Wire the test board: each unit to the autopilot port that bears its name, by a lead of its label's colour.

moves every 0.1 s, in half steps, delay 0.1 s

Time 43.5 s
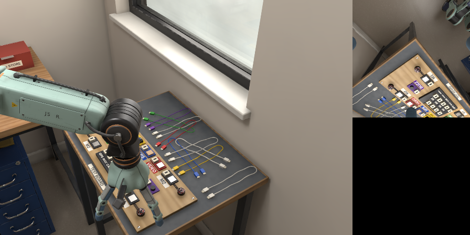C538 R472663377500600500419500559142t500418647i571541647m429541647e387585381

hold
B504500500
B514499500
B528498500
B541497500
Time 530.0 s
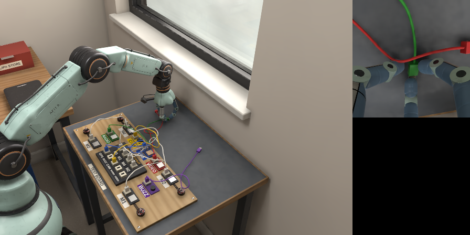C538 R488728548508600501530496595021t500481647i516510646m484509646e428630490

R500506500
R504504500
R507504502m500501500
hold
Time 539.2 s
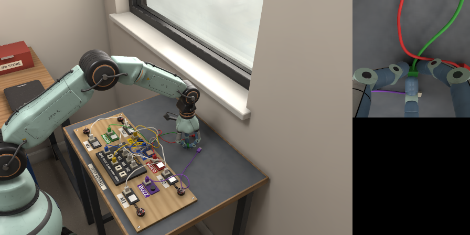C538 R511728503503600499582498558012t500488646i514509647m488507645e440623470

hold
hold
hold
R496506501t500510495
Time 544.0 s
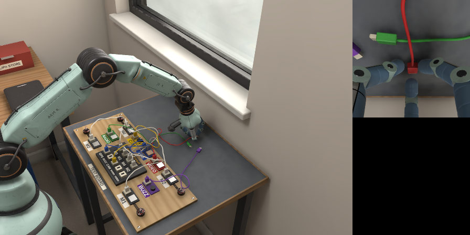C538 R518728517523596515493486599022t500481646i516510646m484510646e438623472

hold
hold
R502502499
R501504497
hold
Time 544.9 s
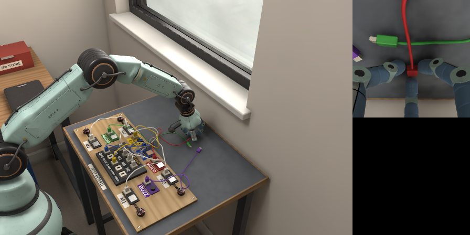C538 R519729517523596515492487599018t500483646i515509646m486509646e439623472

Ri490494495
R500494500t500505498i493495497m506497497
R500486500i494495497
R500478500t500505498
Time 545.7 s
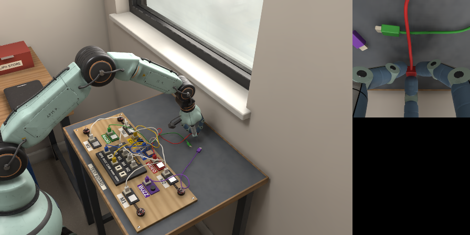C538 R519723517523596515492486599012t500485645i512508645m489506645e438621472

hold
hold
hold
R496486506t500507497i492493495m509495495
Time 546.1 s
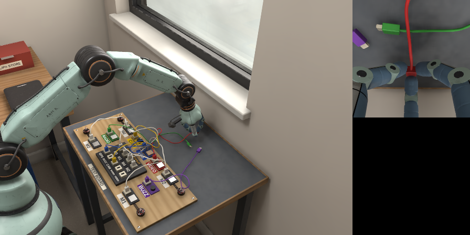C538 R519723517523596515492486599012t500485645i512508645m489506645e437620471

R490470512500498500500
R478452527496484506500
R468442544490470512500
R459446560485462516500
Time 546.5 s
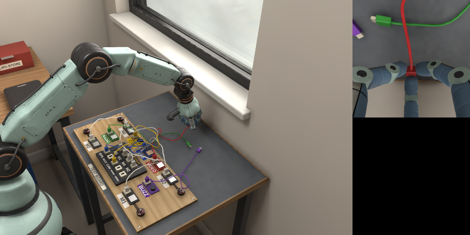C538 R515715521519597514484488598012t500485645i512508645m489506645e435618472

R450456570483456517500
R445468574481456518500
R441478576480456516500
R436488575486456509500
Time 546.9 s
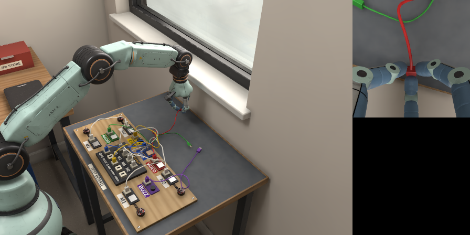C538 R503706536503600504455498589012t500485645i512508645m489506645e434624480

R432492575494456502500
R428496570504456499500
R427502566510456498500
R425510562515454499500
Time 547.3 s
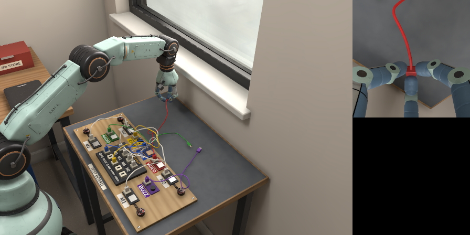C538 R488704552501600502427499569012t500485645i512508645m489506645e428628489

R423516557519456499500
R424524552522456500500
R424534548522458502500
R431548543518466502500i492492495
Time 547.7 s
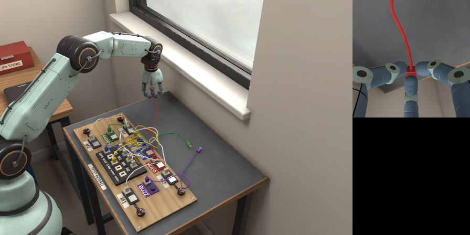C538 R468710566497598518407491536012t500485645i512508645m489506645e419620491

R437558537513476501500
R454560519507488502500
R471556507
R487542499
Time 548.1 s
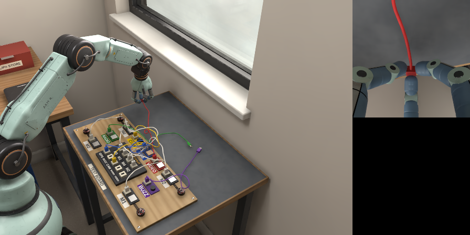C538 R458721571494597523404489524012t500485645i512507645m489506645e417621493

R498528494
R503518490
R503516486
R503514486
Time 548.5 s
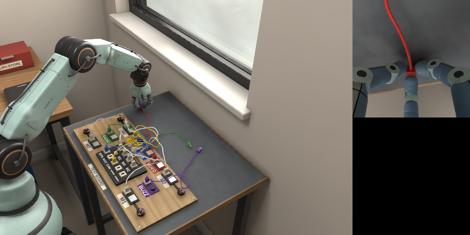C538 R457728569494597523404488524012t500485645i512507645m489506645e418622494

R504510488
hold
hold
Rt500508496i493492496m509496494
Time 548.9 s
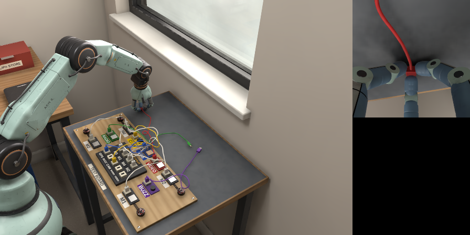C538 R458729568494597523404488524012t500485645i512507645m489506645e418622493

hold
R500502500t500506497i494494497m507497496
Rt500502499i497498499m502499499
R500502500t500499500i500501499m499500500
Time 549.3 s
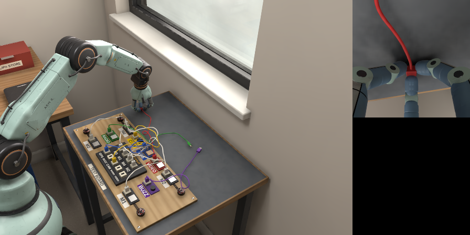C538 R458729568494597523404488524012t500485645i513507645m490506644e418622493

Ri500500499
hold
R501494502
R499484503
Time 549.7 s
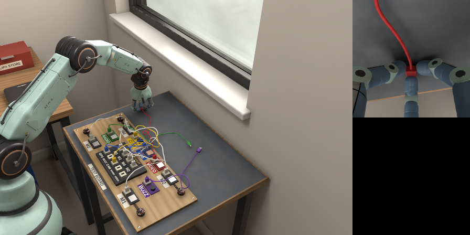C538 R458729568494597523404488524014t500484645i514508645m489506644e418622493

R498474505i499499500
R498470505
R499480503
Rt500501500
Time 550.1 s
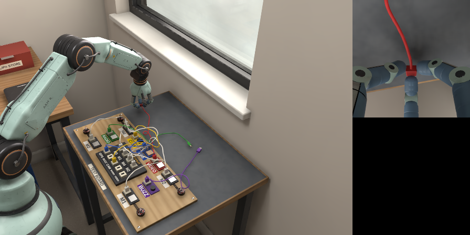C538 R458724569494597523404488524014t500484645i514508645m489506644e417620493

Ri498499499
hold
hold
R509480495498504501500i498498499
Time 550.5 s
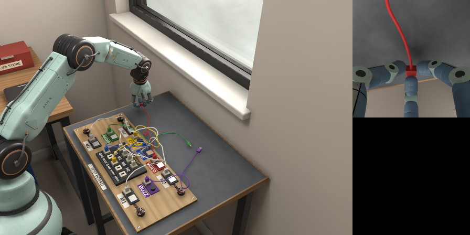C538 R458723569494597523404488524014t500484646i514508645m489506644e417620493

R517462487496510500500
R526460477491528499500t500502499
R532468471484548497500
R537476467478556500500
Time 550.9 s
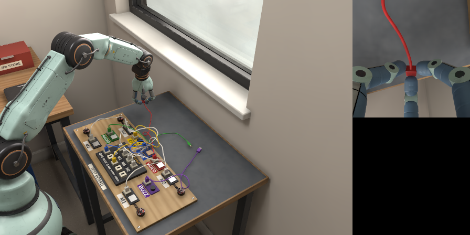C538 R462717565498598519409490540014t500484645i513508645m489506644e417617491

R540482466479556501500i498498499
R542488463480556503500
R543490460481558505500
R543492460489558504500
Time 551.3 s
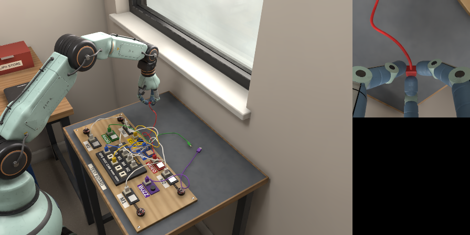C538 R472712555501600502439499579014t500484645i513508645m489506644e420621491

R543494460496556501500
R540494459498556501500
R540494459500556500500
R542496459500556500500i498497498
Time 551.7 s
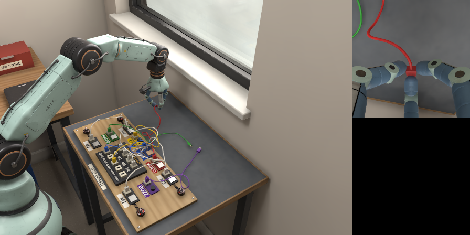C538 R480711547500600500472500596014t500484645i513508645m489506644e423621488

R541498457500556500500
R539500455500556500500
R537500456500556500500i498497499
R539500455500556500500
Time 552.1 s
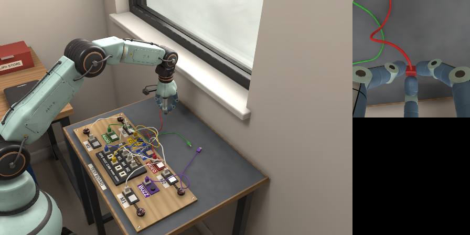C538 R489711538500600500516500599013t500484645i513508644m489506644e427620484

R539500455499556498500t500502499
R536502454499556498500
R536502454500558500500
R536504454499556498500
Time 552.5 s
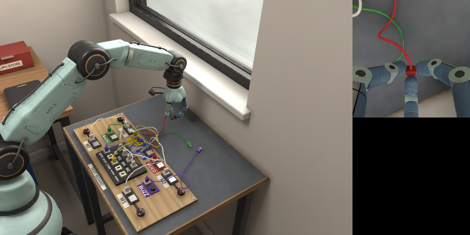C538 R498711528500600500556500583014t500484645i513508645m489506644e431620479

R534506455499556496500
R534508453498556494500
R534510453496556495500
R532514454496556495500
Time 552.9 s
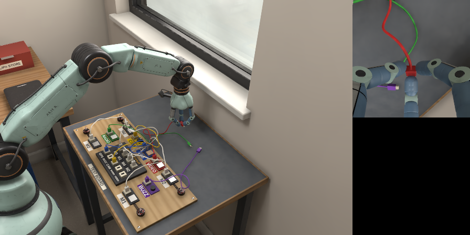C538 R506712518503600499586498551014t500484645i513508645m489506644e435620475

R531520456496554495500
R529528459496542495500
R526536462497528497500
R516534475499514498500
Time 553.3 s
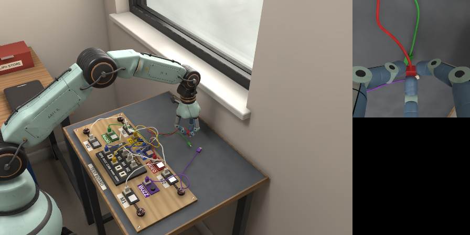C538 R513718508505600494598496518014t500484645i513508645m489506644e438623473

R507528489t500503499
R501516497
R500506500
hold
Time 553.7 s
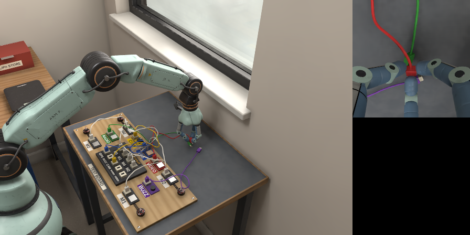C538 R514723506505600494599496514013t500484645i513508645m489506644e441626472

hold
R500484506t500499501i502501502m500500503
R499470515500496500500t500498501i503502502m500500502
R495460527501480502500t500498501m502499501
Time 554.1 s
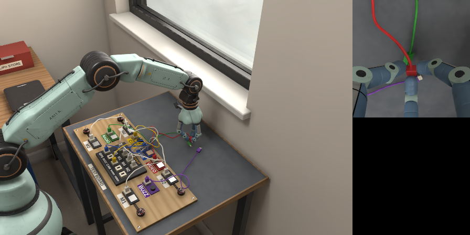C538 R514720506505600494599496515015t500484646i515508646m488507646e440625472

R490458536501462504500m504498500
R485460544504450505500i501501500m504498500
R480466550505444507500m504498500
R479470551505442507500m504498500
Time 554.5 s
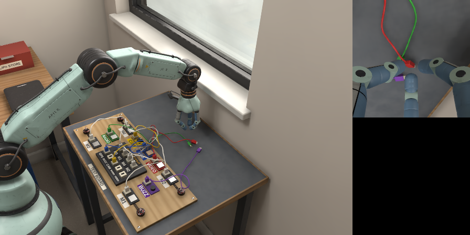C538 R511711516503600498587498549015t500482647i516510646m492505647e438624475

R475478552502442506500m504497500
R473482553501442504500t500503499i496498499m503498498
R472484556501440504500t500505500i496498500m502499500
R471488554501442502500i496498500
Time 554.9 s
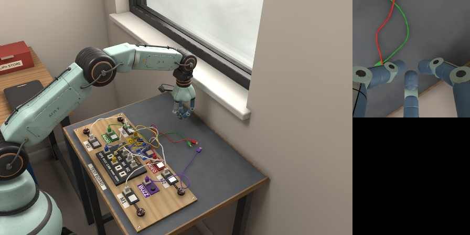C538 R505706528500600500557500582008t500485646i514509646m496502646e436626479

R468492552500442500500t500504501i497498501
R467492553500442500500t500505500i496497500
R464492552500442500500t500505500i496497500
R461496551500442500500t500506500i495497500
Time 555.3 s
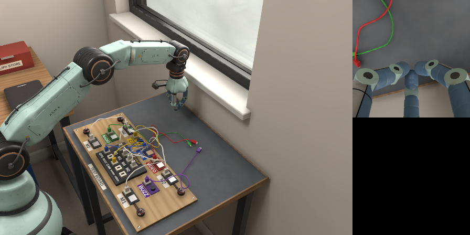C538 R498705539500600500521500598003t500489647i511506647m496503647e433627483

R461496551500442500500t500506500i495497500
R461498549500442500500t500505499i494497499
R458500548501442502500t500504498i496498498m504497498
R455504545501444502500t500506497i494497496m506495496
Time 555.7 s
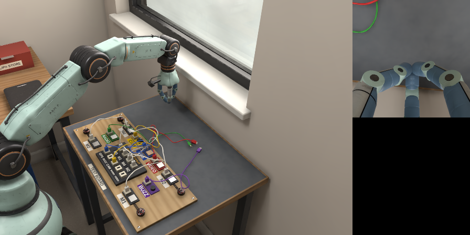C538 R489704550500600500477501597000t500493648i508505648m495505648e429628488

R454506543502442499500
R453506539506442498500i494497497
R452510537511442496500
R451514535518442496500
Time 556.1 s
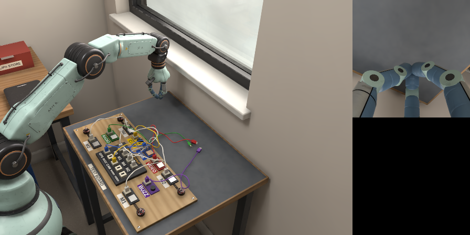C538 R479705559501600503437499578000t500493648i508504647m495504647e424627492

R450518532520442497500
R451522529521442499500t500505497
R451526529520444501500
R449538530515458501500m505496497
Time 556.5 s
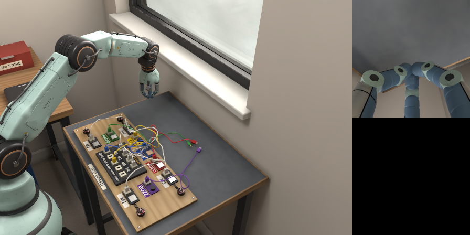C538 R468710566498598517410491542000t500493647i508504647m495504647e419620491

R450550527511472502500
R460556517
R472556506503496501500i495497497
R487542499t500504498
